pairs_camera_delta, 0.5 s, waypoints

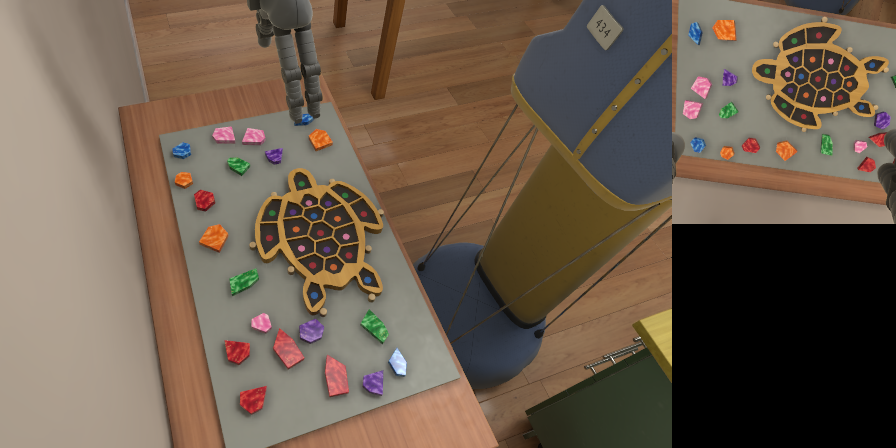R -85 -249 790, -7 53 84, 42 78 -46, 152, tips 0 -92 177, 15 90 178, -15 90 178. Camera 1813, 8 -53 -84

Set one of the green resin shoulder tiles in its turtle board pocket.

position x=-10 y=+30 z=+16 rotation rx=-0.1 ry=+0.0 rz=+0.0 grip=-29 thumb thumb_x=+0 thumb_y=+18 thumb_z=-1 index index_x=+0 index_y=-22 index_z=-1 middle middle_x=+0 middle_y=-22 middle_z=-1
